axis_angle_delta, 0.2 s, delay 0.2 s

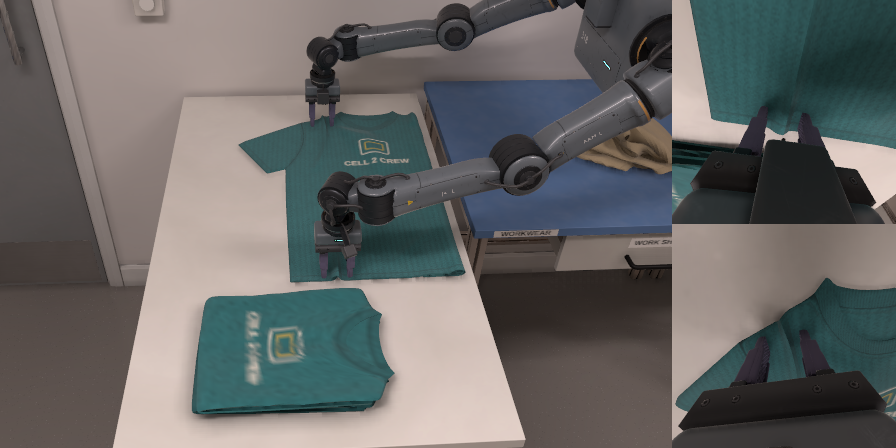R 671 -338 815, 0 0 -100, -100 1 0, 43. L 673 274 815, 0 0 -100, -100 0 0, 45. Base. Camera 772 1340 1845, -7 -76 -64, -100 7 2

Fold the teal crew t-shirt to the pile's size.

right position: -0.8 0.1 -0.5; rotation: 0.00 0.99 0.13 0.6; gripper: 3.3
left position: -0.9 0.0 -0.5; rotation: -0.01 1.00 -0.03 0.4; gripper: 3.3
base: 0.0 0.0 0.0
